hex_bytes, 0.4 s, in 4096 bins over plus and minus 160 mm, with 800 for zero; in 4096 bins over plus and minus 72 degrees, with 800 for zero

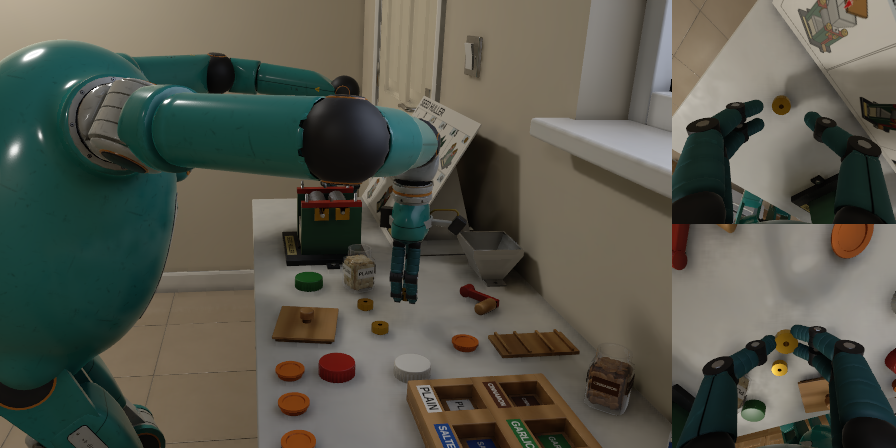R 119 416 930, 0 100 0, -25 0 -97, 15, tips 0 -16 145, 12 15 146, -12 16 146. L 22 413 1516, 0 100 0, 79 0 -62, 45, tips 0 32 145, 12 -31 147, -12 -30 147. Base. Camera 1284, 1 32 95, 100 -2 0

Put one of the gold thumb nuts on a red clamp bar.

5CE44D5C38027F8734FF0800800800800800800800800800800800800800800800A52800800800800800800800800800800800800
